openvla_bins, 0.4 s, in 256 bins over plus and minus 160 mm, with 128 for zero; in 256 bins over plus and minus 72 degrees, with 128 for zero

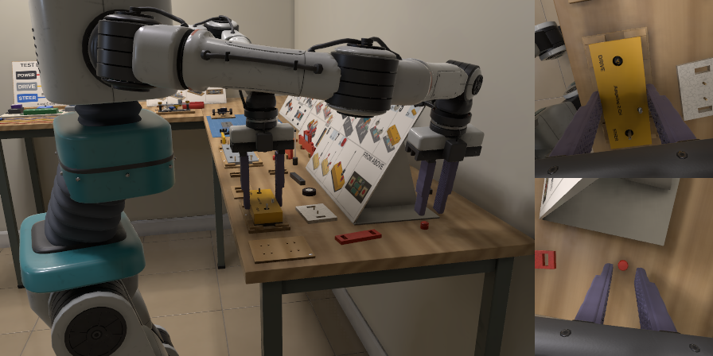R 322 57 964, -3 87 48, 97 -8 21, 30. L -10 51 1053, 1 95 30, 99 -6 15, 58. Base. Camera 401, -2 -95 -30

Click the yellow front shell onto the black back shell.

128 128 128 128 128 128 61 128 134 130 128 128 128 104 128 128 128
